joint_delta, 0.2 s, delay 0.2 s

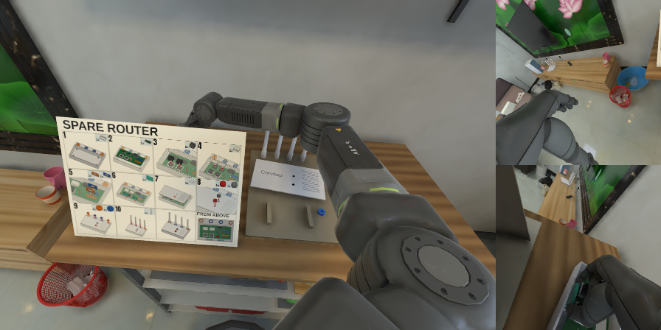R joints 88 45 -90 74 89 -46 3, 636 -232 50, -4 7 -100, 89 45 0, 22, tips 15 21 124, 15 71 126, 7 44 64, -10 42 57, -22 41 52. L joints 85 104 -33 127 99 -95 37, 297 418 327, 0 0 -100, -98 -17 0, 96, tips 15 12 123, 21 -106 124, 4 -106 125, -13 -107 122, -28 -104 102. Torso joints 222. Base. Head -39 40. Camera 112 -53 532, 52 -49 -71, -63 -77 7

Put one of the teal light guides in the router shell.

R490498500496497509498485t501508499i500493498m500500500r500500500l500500500
